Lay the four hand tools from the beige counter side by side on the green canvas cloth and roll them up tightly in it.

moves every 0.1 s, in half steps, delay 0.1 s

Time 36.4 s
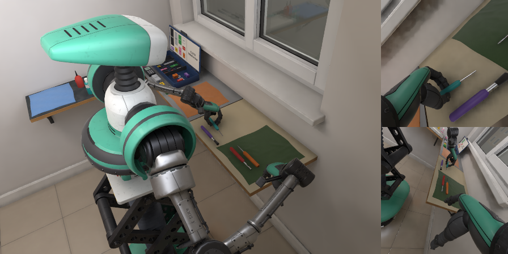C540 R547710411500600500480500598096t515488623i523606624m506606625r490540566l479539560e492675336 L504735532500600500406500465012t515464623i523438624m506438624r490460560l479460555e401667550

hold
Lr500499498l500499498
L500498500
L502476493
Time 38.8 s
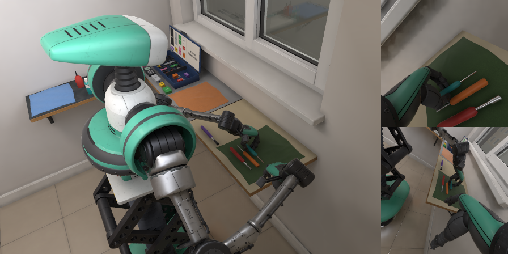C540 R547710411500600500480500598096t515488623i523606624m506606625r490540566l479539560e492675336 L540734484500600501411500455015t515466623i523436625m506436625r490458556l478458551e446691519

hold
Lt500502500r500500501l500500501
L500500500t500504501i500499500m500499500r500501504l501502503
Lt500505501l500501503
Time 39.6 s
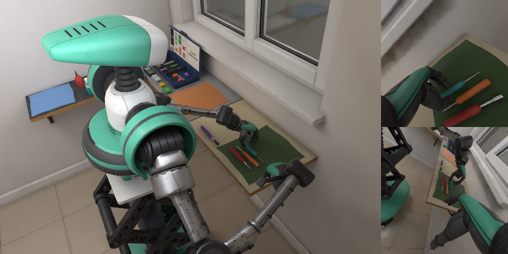C540 R548710411500600500480500598096t515488623i523606624m506606625r490540566l479539560e492675336 L537725487500600500411500455025t515473624i523433625m506433625r490460564l478460557e443690523

L414492568500498500500t500503500i500498500m500498500e414486566
L411500573r500500501e405480564
L411504571t501502500i500497500m500497500l501500501e402472560
L411504571i500499500m500498500e400458559
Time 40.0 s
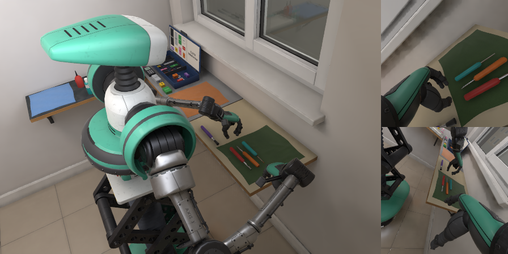C540 R547710411500600500480500598096t515488623i523606624m506606625r490540566l479539560e492675336 L518725501501600500411501454030t515476624i523431625m506431625r490460566l478460559e424686536

L410502569t500502500i500498500m500498500e399444555
L412502568l500501501e402430552
L424502559500498500500t500502500i500498500m500498500e418426544
L440502547
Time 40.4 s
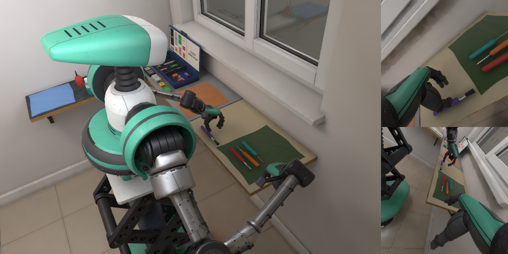C540 R547710411500600500480500598096t515488623i523606624m506606625r490540566l479539560e492675336 L500725515501600500411501454034t515478624i523429625m506429625r490460566l479461560e403672547

L464500530
hold
hold
L505502478501502502500
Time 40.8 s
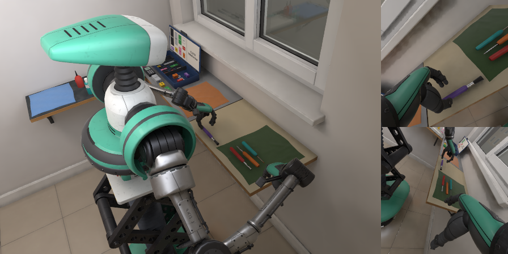C540 R547710411500600500480500598096t515488623i523606624m506606625r490540566l479539560e492675336 L496725519501600500412500453036t515479624i523428625m506427625r490460566l478461560e399666550

L508504459501504502500
L510504452501504502500
L510504458501504502500
L506504474
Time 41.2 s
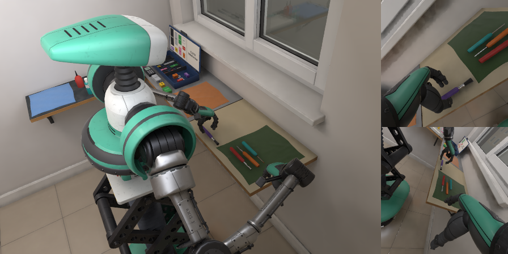C540 R547710411500600500480500598096t515488623i523606624m506606625r490540566l479539560e492675336 L497726511499600500410499455036t515479624i523428625m506427625r490460566l478461560e402672547

hold
hold
hold
L507516496499502498500t500497500i500501500m500501500
L512532491499506498500t501493499i500503499m500503499r500500498l500499498
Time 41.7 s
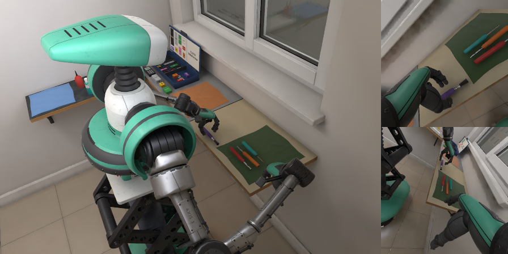C540 R547709411500600500480500598096t515488623i523606624m506606625r490540566l479539560e492675336 L498727509499600500410499456036t515478624i523428625m506427625r490460566l478461560e404675545

L509538494t500497500i500503500m500504500r500499500l501500500
L501532498t500496500i500502500m500502500l501500500
L498518501t499501501i500500501r500500501l500500501
L498506501t500498500i500501500m500501500
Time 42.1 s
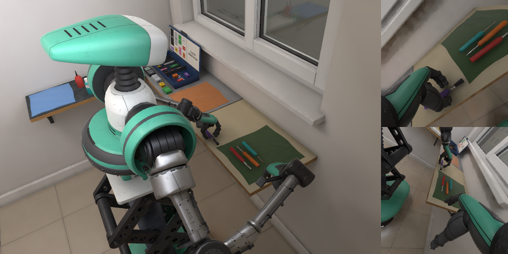C540 R547710411500600500480500598096t515488623i523606624m506606625r490540566l479539560e492675336 L499733508500600500409500459028t515474624i523431625m506431625r490459566l479461559e404677543

L500500500t500502500
Lt500498500i500503500m500502500
Lt500496500i500504500m500504500
Li500504500
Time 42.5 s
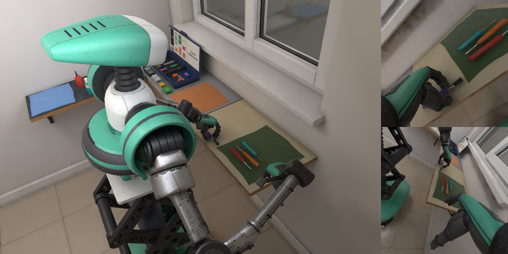C540 R547710411500600500480500598096t515488623i523606624m506606625r490540566l479539560e492675336 L499734508500600500409500459024t515472624i523433625m506433625r490460566l478461560e404678543

Lt500499500i501500500m500499500
Lt500496499i500502500m500501500r500500499l501500499
Lt501490497i499505498m500505498r500500497l501500497
Lt501484495i499509497m500508497
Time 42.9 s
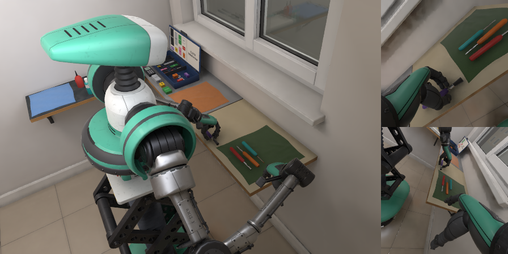C540 R547710411500600500480500598096t515488623i523606624m506606625r490540566l479539560e492675336 L499734508500600500409500459015t516466623i523437625m506436624r490460565l479461559e404678543

Li499507498m500506498r500500497l501500497
Lt500491497i500504499r500500497
Lm500506498r500500497l500500498
Lt501490497i499505499m500507498r500500497l500500498
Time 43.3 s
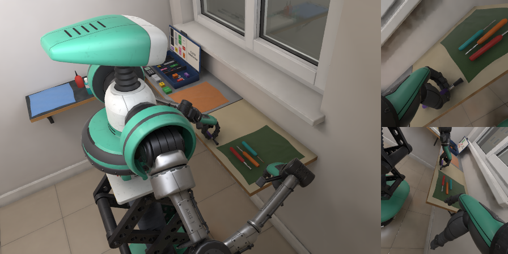C540 R547710411500600500480500598096t515488623i523606624m506606625r490540566l479539560e492675336 L499734508500600500409500459010t516463622i523440624m506437624r490460561l479461555e404678543

Li499505499r500500497l500500498
Lt501489497l500499498
hold
Lt501488496i500506498m499508497r500499498l500499498
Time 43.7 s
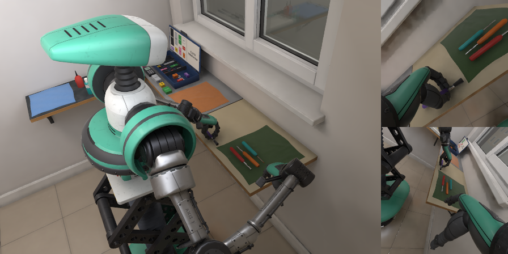C540 R547710411500600500480500598096t515488623i523606624m506606625r490540566l479539560e492675336 L499734508500600500409500459010t516463623i523440624m506438624r490460558l479460553e404678543

L502494499
L508470498
L516446492r499499499l500499499
L543450481500498500500
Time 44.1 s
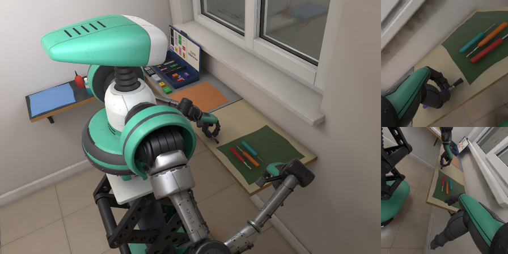C540 R547709411500600500480500598096t515488623i523606624m506606625r490540566l479539560e492675336 L501729507500600500409500458009t516463623i524440624m506438625r490459557l478459551e406678543

L571466469
L587484461500498500500r500498499e593544461
L592494458500498500500e596536457
L593498459e595528453
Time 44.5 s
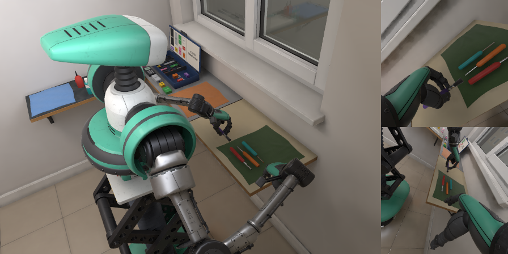C540 R547710411501600500480500598096t515488623i523606624m506606625r490540566l479539560e492675336 L515724501500600500410500457009t516463623i524440624m506438625r490458556l478458551e418685538

L593498459499498498500e591520452
L593498459499496498500
L591500460
L578516465499498498500
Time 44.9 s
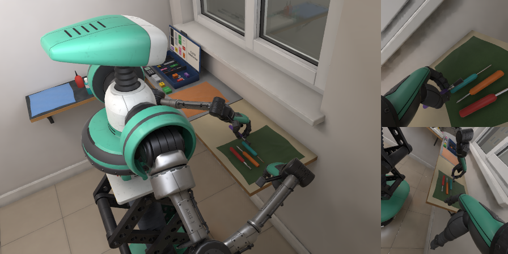C540 R547710411500600500480500598096t515488623i523606624m506606625r490540566l479539560e492675336 L538724491500600500410500455009t516463623i524440624m506438624r490457556l478458551e443689525

L561532474
L537544484
L517548494t501491497i499504499m500506498
L504534499t500497499i500501499m500502499
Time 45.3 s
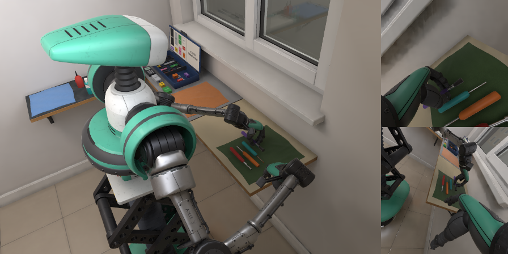C540 R548710411500600500480500598096t515488623i523606624m506606625r490540566l479539560e492675336 L547732487500600500411500455009t516463623i524440624m506438625r490457556l478458551e449690518

L502512501t500501500i500499500m500499500
Lt500501500i500499500
Lt500502500i500498500m500498500
Lt500502500i500498500m500498500
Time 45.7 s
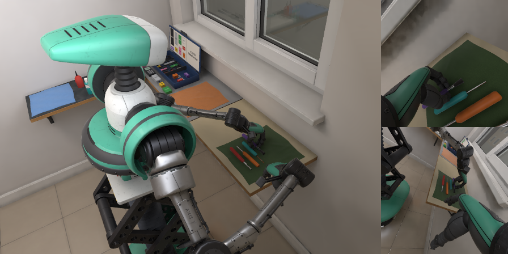C540 R547710411500600500480500598096t515488623i523606624m506606625r490540566l479539560e492675336 L547734487501600500411501455013t516466623i524438624m506436625r490457556l478458551e449690518

L500500500t500502500i500497500m500498500
Li500499500m500499500
hold
Lm500501500
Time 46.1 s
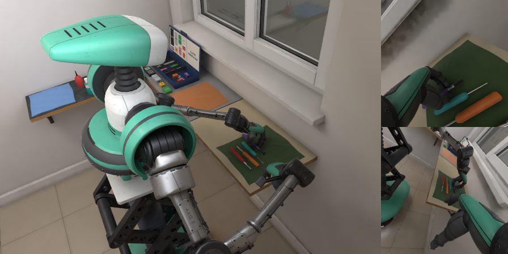C540 R547710411500600500480500598096t515488623i523606624m506606625r490540566l479539560e492675336 L547734487501600500411501455017t516467623i524437624m506434625r490457556l478458551e449690518

hold
L499498504t500501500i500499500m500499500
L493496520501498502500m500499500
L485494537t500503500r500501502l500501501
L478500543t500504501i500498501m500499500r500502504l500501504
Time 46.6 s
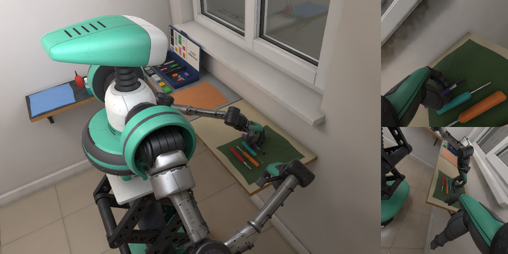C540 R547710411500600500480500598096t515488623i523606624m506606625r490540566l479539560e492675336 L546733491500600500411500454019t516469623i524436624m506434625r490457556l478459551e447690520

L479504538t500504501r500501503l500501503e477494531
L488504524i500498501r500501506l501501505
Lt499502500i500499500l501501504
Lr500500504l501501504
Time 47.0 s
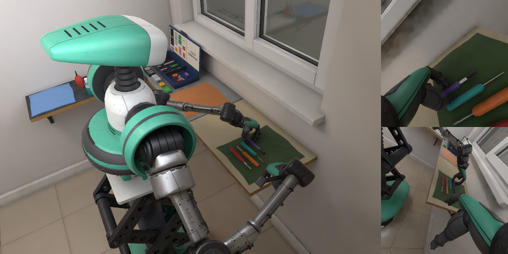C540 R547710411500600500480500598096t515488623i523606624m506606625r490540566l479539560e492675336 L543734497500600500411500454024t515472624i524433625m506433625r490459563l478461557e444689524

Lt500498500i500503500m500502500r500501504l500500503
Lt500496500i500504500m500504500
Li500504500
Lt500497500m500501500r500500499
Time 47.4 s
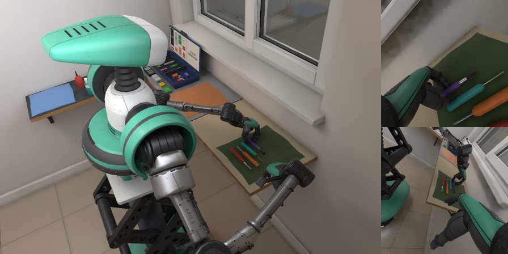C540 R547710411500600500480500598096t515488623i523606624m506606625r490540566l479539560e492675336 L543734497500600500411500454018t515470624i524437625m506436625r490460566l478461560e444689524

Lt500500501m500501500r500499500
Lt500498500i499502500m500501500
Lt501492498i499505499m500504499r500500498l501500498
Lt500495500i500504500m500504500r500501500l501500500
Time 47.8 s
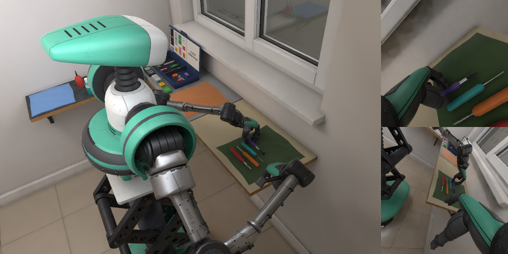C540 R547710411500600500480500598096t515488623i523606624m506606625r490540566l479539560e492675336 L543734497500600500411500454014t515467624i523439625m506438625r490460566l478461559e444689524

Lt500501500i501500500m500501501
Lt500495498i500503499m500501499
Lt501487496i499505498m500503498r500500498l500500498
Lt502482494i498508497m500506497r500500497
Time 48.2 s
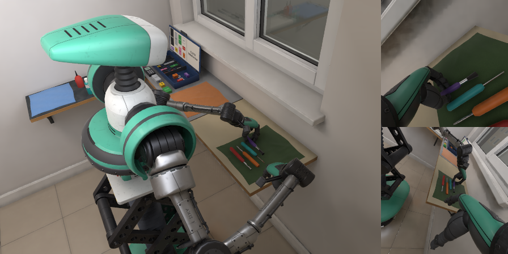C540 R547710411500600500480500598096t515488623i523606624m506606625r490540566l479539560e492675336 L543734497500600500411500454013t515467624i524440625m506439625r490460566l479461559e444689524

Lt502484495r500500497l501500497
L499498498i499509497m500508497r500500497
L503490489r500500497l501500498
L510482475r500500497l500500498
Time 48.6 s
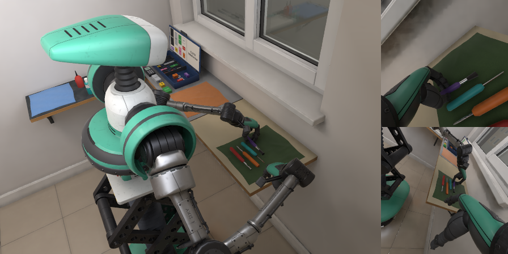C540 R547710411500600500480500598096t515488623i523606624m506606625r490540566l479539560e492675336 L543733496500600500411500454011t515466624i524440625m507439625r490461562l479460556e445689524

L519484460
L521496453m499507497r500500497l500500498
L519508462
L512516474t502488496i498506498m499505498
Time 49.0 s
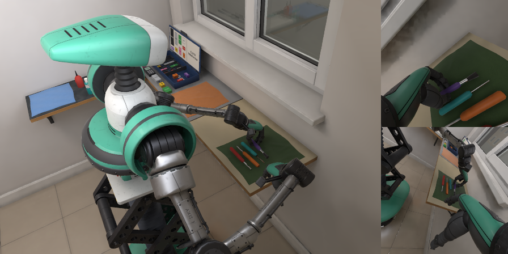C540 R547710411500600500480500598096t515488623i523606624m506606625r490540566l479539560e492675336 L547732488500600500411500454011t515466624i524440625m506439625r491461559l479460554e449689519

L507512488t501496499i499502499m500502499r500500501
Lt500501500i500499500m501500500l500500501
L502500501t500501500i501499500m501498500
Lt500502500i501498500m500498500
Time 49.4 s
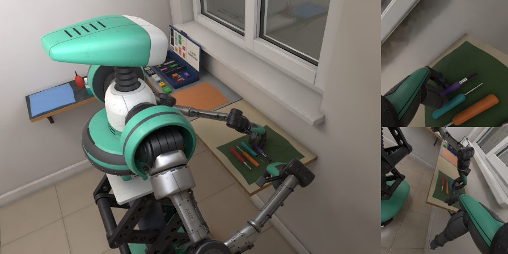C540 R547710411500600500480500598096t515488623i523606624m506606625r490540566l479539560e492675336 L548734486500600500411500454015t515468624i524439625m507438625r491461559l479460554e451690516

Lt500502500i500498500m500497500
Lt500504500i500496500m500496500
Lm500498500r500500502l500500502
Lm500499500l500500503
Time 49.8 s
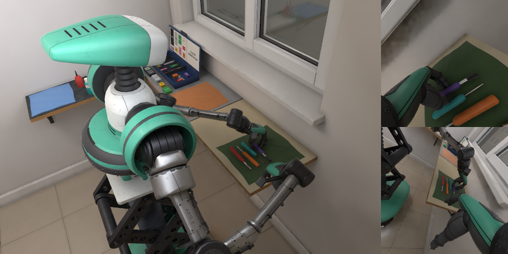C540 R547710411500600500480500598096t515488623i523606624m506606625r490540566l479539560e492675336 L549734486500600500411500454022t515471624i525435625m507434625r491461560l479460554e451690516

Lr500500502l500500502
Lt500501500r500500502l500500501
hold
Lr500499501
hold
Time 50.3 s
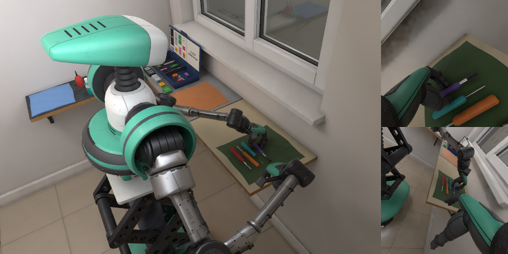C540 R547710411500600500480500598096t515488623i523606624m506606625r490540566l479539560e492675336 L549734486500600500411500454023t515472624i525434625m507434625r491461563l478460557e451690516

hold
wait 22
R491512527500494500500t500501500i500497501m500499500 L496466501
R479524555500490500500t500506501i500492501m500493500 L490436501500502500500t500501500i499499500m500499500r500500501l501500501
R471532573500486500500t500512501m500488500 L486444502500516500500r499500502l500500502
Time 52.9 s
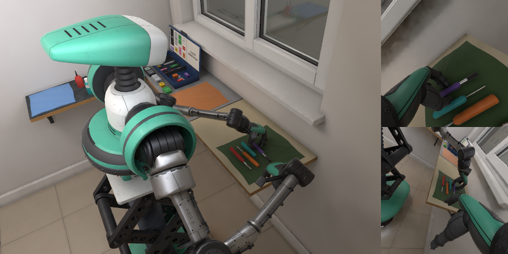C540 R547711412500600500478500598096t515488623i523605625m506606625r490540566l479539560e493675337 L548732486500600500411500454023t515472624i525434625m507434625r491460563l478460557e451689517

R469534580500484500500t500510501i501493500m500488500 L480474501501530502500t500502500i499498500m500498500l500500502
R468536585500484500500t500511500i501491500m500488500 L478492502500538500500r500500502e476488541
R468536585500484500500t500511500i500488500m500488500 L474498503498540501500t500502500i500498500m500498500
R468536585502484499500t500512500i500488500m500488500 L471500501498540501500l501500501
